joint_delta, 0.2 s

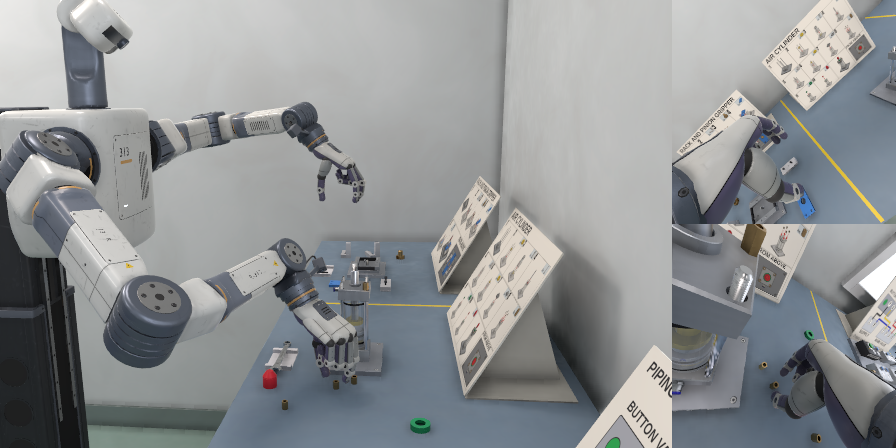R joints 50 32 -74 107 19 -95 93, 533 -127 31, 0 0 -100, 90 -44 0, 14, tips 15 26 124, 15 67 126, 7 43 74, -10 40 66, -21 39 59. L joints 121 84 -113 117 81 -62 26, 499 370 273, 0 0 -100, -98 17 0, 72, tips 15 -4 124, 23 -90 126, 6 -90 125, -10 -40 66, -21 -39 59. Torso joints 710. Base. Camera 629 -1146 517, -9 98 -20, 100 9 -1

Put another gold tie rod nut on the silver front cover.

R491495496486490506508499t500500500i499499500m500500500r500500500l500500500 L500500500500500500500499t500500500i500500500m500499500r500500500l500500499 B500500500
